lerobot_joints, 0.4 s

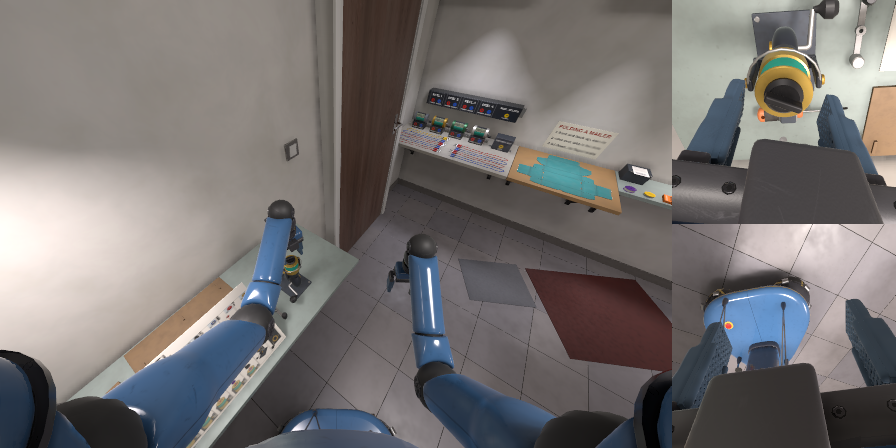R joints 1 14 101 0 -115 -1, 508 -224 233, 0 0 -100, 0 -100 0, 94. L joints -4 32 76 0 -108 -135, 618 178 254, 0 0 -100, -65 76 0, 60. Torso joints 835. Base. Camera 111 2 962, 69 1 -73, 2 -100 0
{"right_j1.pos": 1.2, "right_j2.pos": 14.1, "right_j3.pos": 100.9, "right_j4.pos": 0.0, "right_j5.pos": -115.0, "right_j6.pos": -1.2, "right_grip.pos": 100, "left_j1.pos": -4.0, "left_j2.pos": 32.3, "left_j3.pos": 76.3, "left_j4.pos": 0.1, "left_j5.pos": -108.3, "left_j6.pos": -135.1, "left_grip.pos": 64, "t1.pos": 835.2, "forward.pos": 0.0, "left.pos": 0.0, "turn_left.pos": 0.0}

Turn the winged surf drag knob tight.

{"right_j1.pos": 1.1, "right_j2.pos": 14.1, "right_j3.pos": 100.8, "right_j4.pos": 0.0, "right_j5.pos": -114.9, "right_j6.pos": -1.1, "right_grip.pos": 100, "left_j1.pos": -10.6, "left_j2.pos": 25.1, "left_j3.pos": 89.0, "left_j4.pos": 0.8, "left_j5.pos": -112.0, "left_j6.pos": -91.2, "left_grip.pos": 64, "t1.pos": 835.2, "forward.pos": 0.0, "left.pos": -0.1, "turn_left.pos": 0.0}
